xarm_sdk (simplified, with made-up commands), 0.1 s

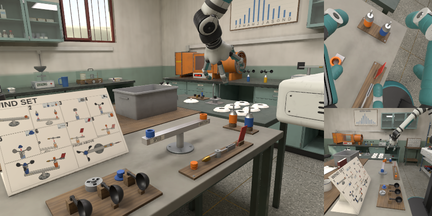R 542 -151 331, 20 -72 -66, -90 14 -42, 123, tips 0 -72 147, 65 -21 147, 40 55 147, -40 55 147, -65 -21 147. Base. Camera -9 617 380, 77 -60 -22, -62 -78 -3
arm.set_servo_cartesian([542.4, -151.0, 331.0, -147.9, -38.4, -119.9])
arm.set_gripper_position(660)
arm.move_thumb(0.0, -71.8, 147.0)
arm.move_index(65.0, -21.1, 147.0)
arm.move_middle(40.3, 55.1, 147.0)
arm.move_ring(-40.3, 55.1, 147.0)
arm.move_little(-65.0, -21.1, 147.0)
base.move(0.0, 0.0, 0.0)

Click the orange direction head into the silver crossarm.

arm.set_servo_cartesian([559.7, -194.8, 318.9, -149.6, -27.1, -126.5])
arm.set_gripper_position(569)
arm.move_thumb(0.0, -64.8, 147.0)
arm.move_index(55.0, -18.1, 147.0)
arm.move_middle(33.3, 46.1, 147.0)
arm.move_ring(-33.3, 46.1, 147.0)
arm.move_little(-55.1, -18.1, 147.0)
